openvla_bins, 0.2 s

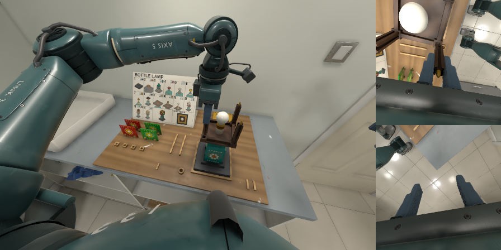R 425 23 273, -1 73 68, 64 -52 56, 63. L 60 -23 390, -1 73 68, -23 66 -71, 15. Base. Head 12 43. Camera 567, 0 -73 -68

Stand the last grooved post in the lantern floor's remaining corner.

128 128 128 128 128 128 145 128 130 131 128 128 130 1 128 128 128 128 128
